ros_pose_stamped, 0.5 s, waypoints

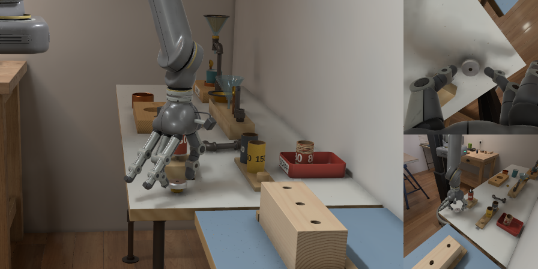R 431 -403 864, 0 0 -100, -84 -54 0, 61, tips 0 -43 176, 30 125 157, 0 41 178, -30 125 157. Camera 56 -1859 1330, 28 93 -24, 96 -28 3
pose: {position: {x: 0.4308, y: -0.4033, z: 0.8640}, orientation: {x: -0.877, y: 0.481, z: 0.000, w: 0.002}}
gripper: {position: 0.0615}
thumb: {thumb_x: 0.0000, thumb_y: -0.0433, thumb_z: 0.1759}
index: {index_x: 0.0303, index_y: 0.1245, index_z: 0.1572}
middle: {middle_x: 0.0000, middle_y: 0.0415, middle_z: 0.1780}
ring: {ring_x: -0.0303, ring_y: 0.1245, ring_z: 0.1572}

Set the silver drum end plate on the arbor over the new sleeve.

pose: {position: {x: 0.4309, y: -0.4039, z: 0.8559}, orientation: {x: -0.876, y: 0.481, z: -0.002, w: 0.001}}
gripper: {position: 0.0622}
thumb: {thumb_x: 0.0000, thumb_y: -0.0434, thumb_z: 0.1759}
index: {index_x: 0.0303, index_y: 0.1237, index_z: 0.1576}
middle: {middle_x: 0.0000, middle_y: 0.0418, middle_z: 0.1780}
ring: {ring_x: -0.0303, ring_y: 0.1237, ring_z: 0.1576}
